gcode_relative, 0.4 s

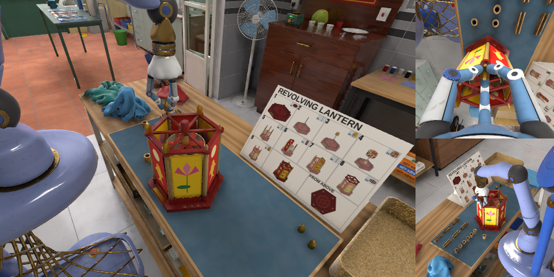R 446 -63 1063, -6 -3 -100, 89 -46 -4, 11, tips 0 -13 146, 11 6 146, -13 8 146. Base. Camera 187 -594 1396, 49 61 -62, 80 -60 4

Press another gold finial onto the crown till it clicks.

G91 G1 X0.0 Y0.3 Z-10.7 A0.0 B0.0 C0.0 S0.0
M100 (index) -0.9 1.6 -0.6
M100 (middle) 0.5 -0.9 -1.5
